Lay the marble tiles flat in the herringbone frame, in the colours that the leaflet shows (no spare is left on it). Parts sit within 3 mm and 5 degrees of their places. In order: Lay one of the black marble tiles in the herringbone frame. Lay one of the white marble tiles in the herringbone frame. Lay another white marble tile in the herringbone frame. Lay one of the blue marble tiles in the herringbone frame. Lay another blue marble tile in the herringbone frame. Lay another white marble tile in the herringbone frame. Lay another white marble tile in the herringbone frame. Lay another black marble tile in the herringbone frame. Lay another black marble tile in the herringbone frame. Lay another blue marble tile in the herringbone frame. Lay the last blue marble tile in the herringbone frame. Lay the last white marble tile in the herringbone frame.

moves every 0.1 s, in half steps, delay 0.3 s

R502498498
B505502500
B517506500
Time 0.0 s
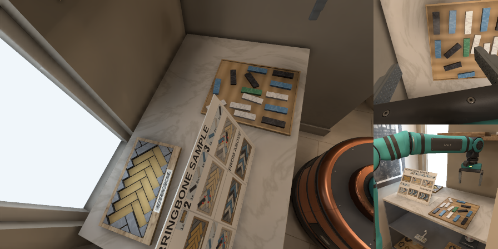C561 R577590391500600500479500402110

B532511500
B544515499
B549516499
B548516499
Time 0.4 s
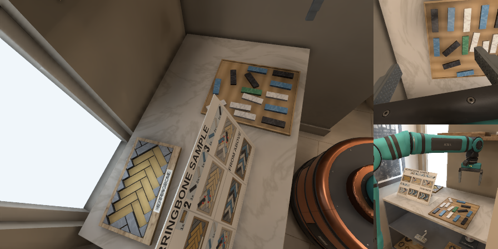C561 R570590390500600500479500402110

B540514500
B527509500
hold
hold
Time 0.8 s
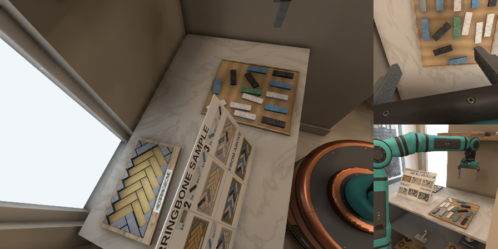C561 R549590388500600500479500402110

hold
hold
hold
hold
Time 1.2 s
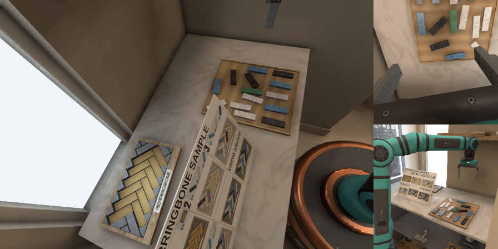C561 R547590388500600500479500402110

hold
R508510498500502500496
R516524499502502500486
R531548499502504502500
R543566501502506502487
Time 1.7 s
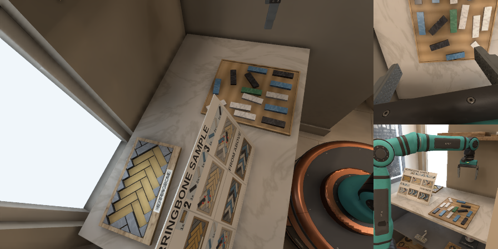C561 R547590388500600500479500402110

R555588500500508500500
R562602500500510500488
R566610500500510500500
R568614501500510500488
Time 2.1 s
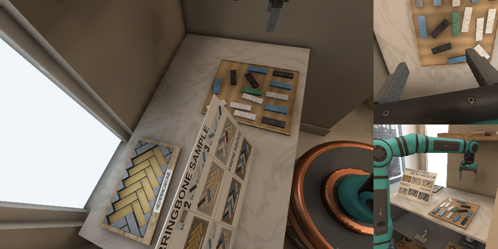C561 R551598388500600500476500403083

R569614502500510500500
R567616501500512500489
R565616501502512499500
R563616500502510499492
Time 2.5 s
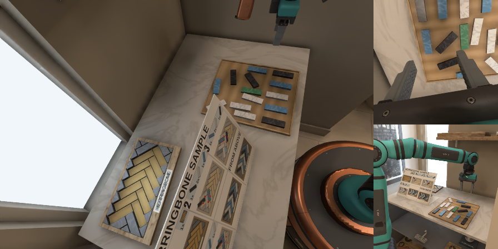C561 R562616389500600500471500404059

R557608499502508499500
R551598499500508500497
R540582498
R530566499500504500500
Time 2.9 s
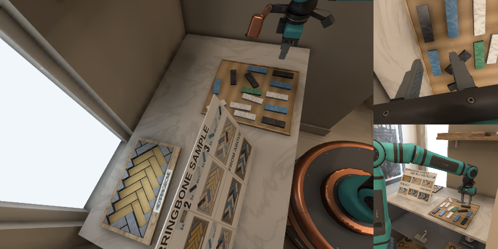C561 R572635389500600500465500406040

R519546499
R513532499
hold
hold
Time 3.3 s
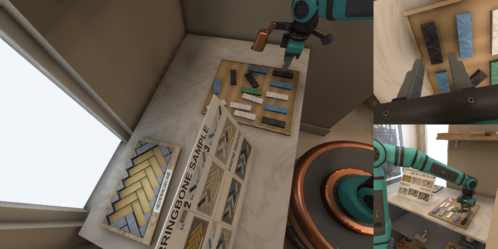C561 R578648389500600500462500407037

hold
hold
hold
hold
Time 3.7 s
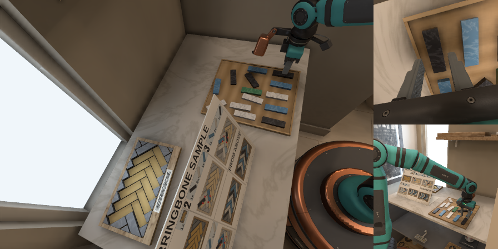C561 R579652389500600500462500407037

R501496497
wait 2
R501508497
R503520497
R503530497
R501532497
R502526499
R502520499
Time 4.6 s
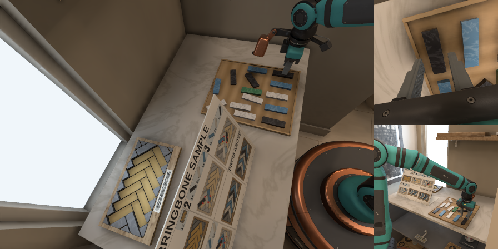C561 R579653389500600500462500407037

R501512497
R501506497
hold
R502498499501500502463
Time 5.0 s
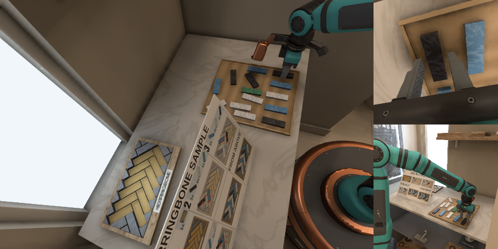C561 R579658389500600500462500407037

hold
hold
hold
hold
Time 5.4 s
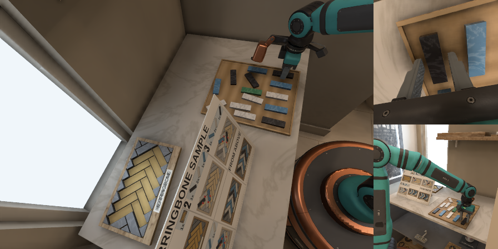C561 R579659389500600500462500407025

hold
R498484496
R491468495
R471450488500496500500
R454440482500492500500
R457452483
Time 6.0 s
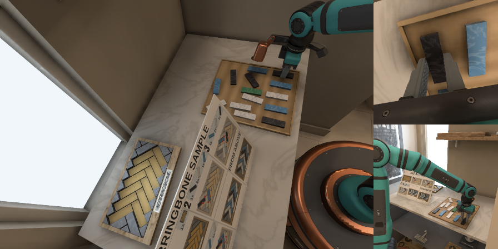C561 R579658389499600500462500407004

hold
R490488495500498500500
hold
hold
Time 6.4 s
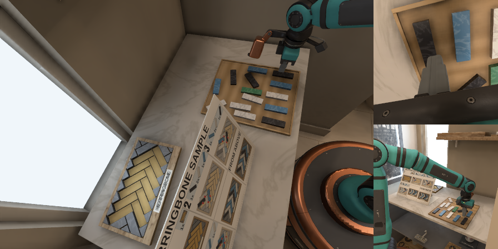C561 R573650387500600500465500406000

R506490498500500500510
R511484500500502500528
R525494506
R538508510500504500507
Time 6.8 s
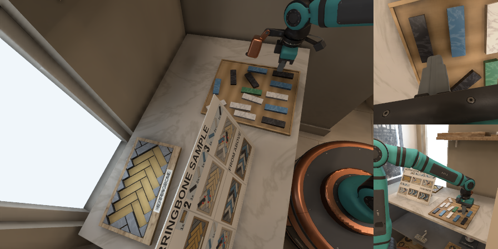C561 R572649387500600500466500406001

R540524509500504500500
R533530507
R520526503
R511520502
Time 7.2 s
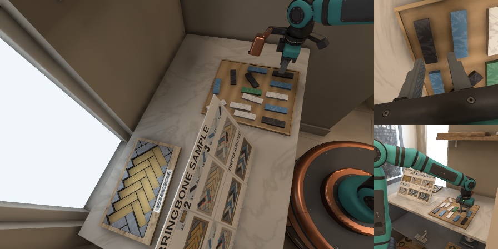C561 R576649388500600500464500407035

R506510500
hold
hold
hold
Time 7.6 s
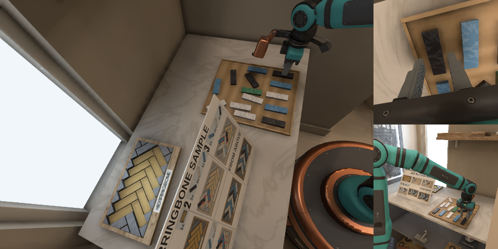C561 R579654389500600500463500407035

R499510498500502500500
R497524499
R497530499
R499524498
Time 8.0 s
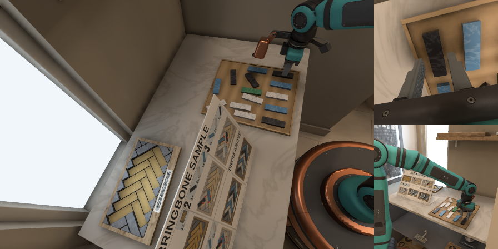C561 R579654389500600500463500407035

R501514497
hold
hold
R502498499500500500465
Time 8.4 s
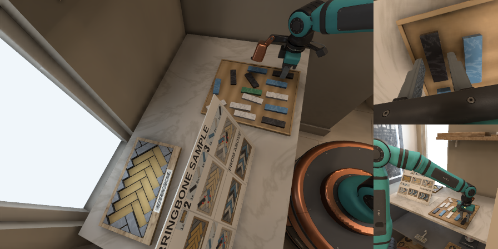C561 R578659389500600500463500407035

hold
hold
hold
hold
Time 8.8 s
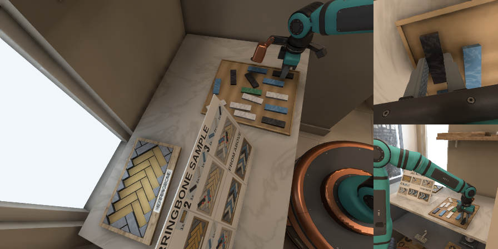C561 R579659389500600500463500407024

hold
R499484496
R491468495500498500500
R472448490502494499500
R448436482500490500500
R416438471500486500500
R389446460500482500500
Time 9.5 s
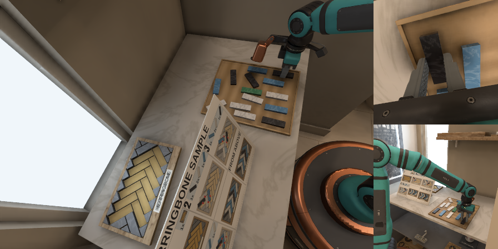C561 R578657389500600500463500407024

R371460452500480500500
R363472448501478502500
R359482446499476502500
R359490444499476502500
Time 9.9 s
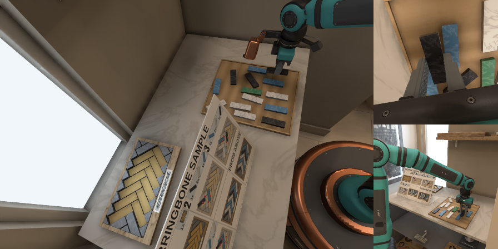C561 R564648385501600500471500404024

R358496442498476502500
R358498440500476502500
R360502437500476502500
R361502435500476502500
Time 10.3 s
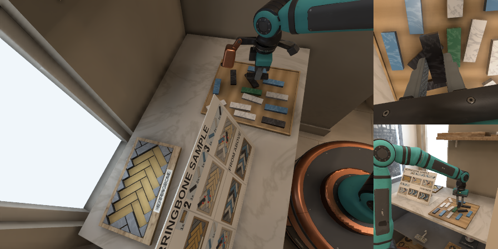C561 R542645377501600500483500401024

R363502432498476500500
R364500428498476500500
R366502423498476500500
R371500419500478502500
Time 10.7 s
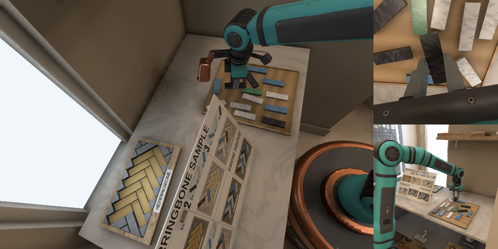C561 R520645367500600501496501400024

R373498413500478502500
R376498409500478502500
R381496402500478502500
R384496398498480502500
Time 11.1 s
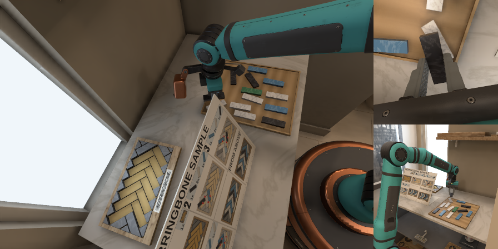C561 R499646356501600500509500400024

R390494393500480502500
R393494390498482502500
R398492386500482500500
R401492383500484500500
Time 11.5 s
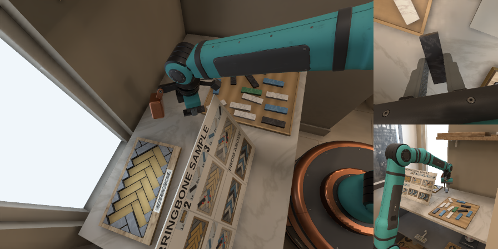C561 R480645340500600500520500402024

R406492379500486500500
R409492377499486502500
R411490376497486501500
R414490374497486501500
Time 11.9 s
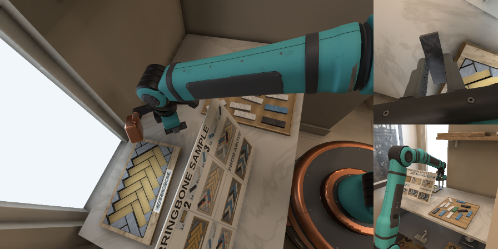C561 R464645323501600501530501404024

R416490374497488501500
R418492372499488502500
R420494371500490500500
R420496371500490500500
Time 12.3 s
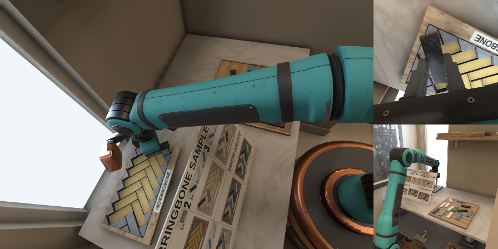C561 R449643303500600500537500407024

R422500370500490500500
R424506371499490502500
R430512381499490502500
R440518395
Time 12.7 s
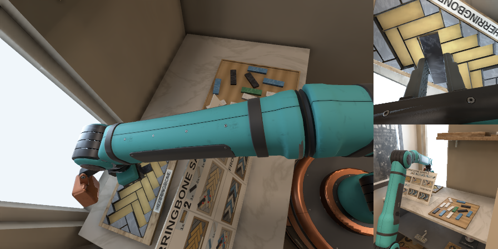C561 R436643283500600501542500409024

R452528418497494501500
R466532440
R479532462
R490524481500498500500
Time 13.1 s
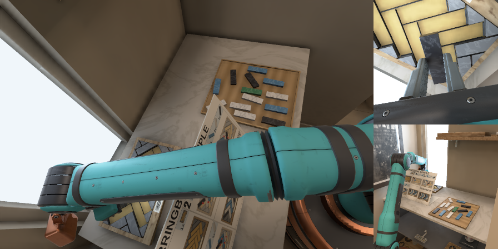C561 R425645264500600501547501411024

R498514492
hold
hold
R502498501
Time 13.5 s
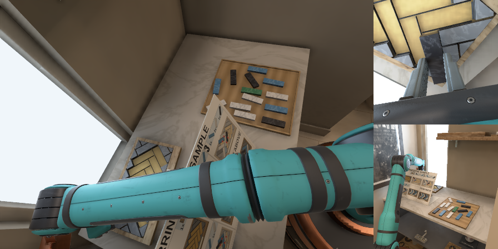C561 R421651258500600500548500412024

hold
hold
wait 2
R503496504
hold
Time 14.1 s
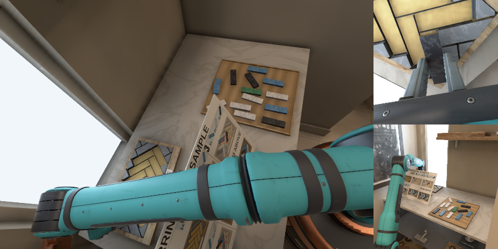C561 R421651258500600500548500412024

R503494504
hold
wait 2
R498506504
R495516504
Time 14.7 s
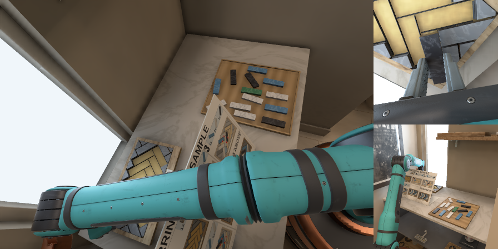C561 R421651258500600500548500412024

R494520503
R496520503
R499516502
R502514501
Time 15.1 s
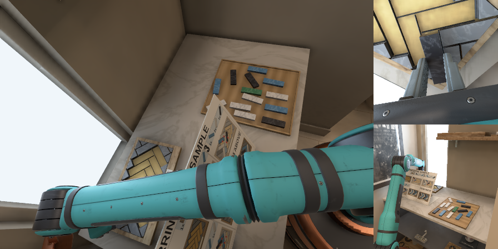C561 R420653258500600500548500412024

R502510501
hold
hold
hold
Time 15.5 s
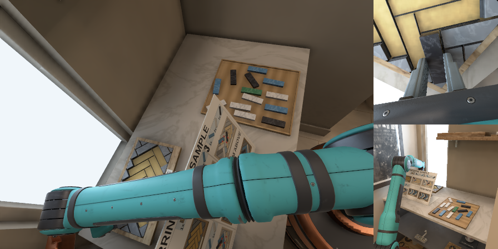C561 R420656258500600500548500412024

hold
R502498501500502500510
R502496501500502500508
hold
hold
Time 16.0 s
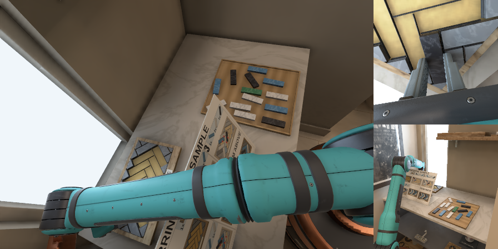C561 R420657258500600500548500412027

hold
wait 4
R506484506
R512470516
R526456536499500502503
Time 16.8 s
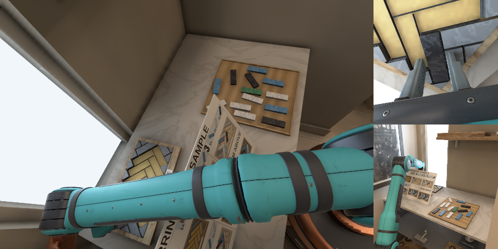C561 R420657258500600500547500412032

R542450561499502502504
R560454587
R573462605500504500503
R581472616
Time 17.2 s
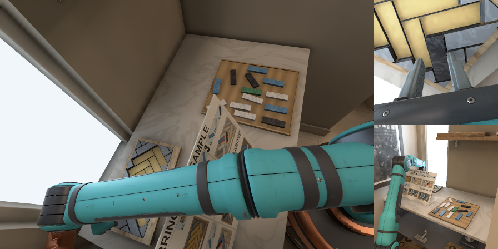C561 R423652263500600500547500412036

R583480621
R585486623500502500500
R587490624500504500505
R587492624
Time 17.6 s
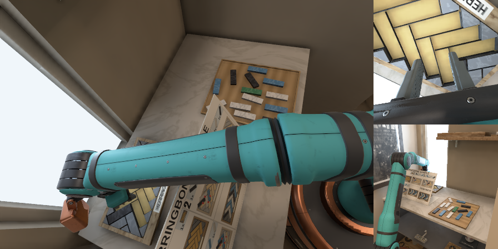C561 R435647280500600500546500411039

R588494623
R588496623
R589498621501502498505
R590500619
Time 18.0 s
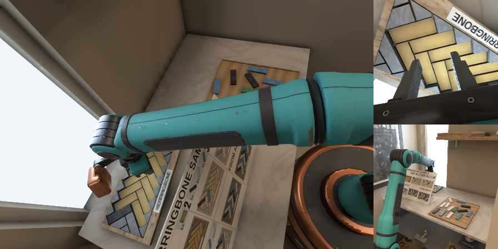C561 R448646299499600500544500410044

R591500619501502498503
R591500618
R593500619502500501503
R594500617
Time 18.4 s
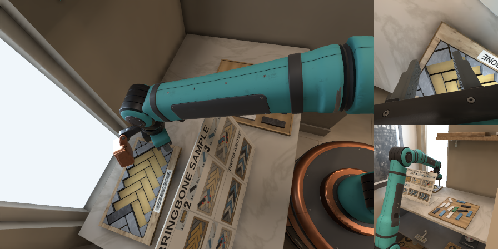C561 R462646318500600499544500410052

R595500615502498501503
R599498611501496498500
R603498608501494498504
R607498603501492498500
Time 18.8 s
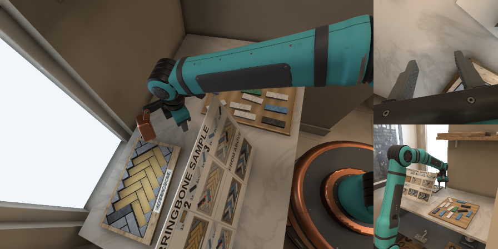C561 R476647337499600500544500410058

R612498597503490499504
R618498589503486499500
R624496581501482498505
R632494568500476500500
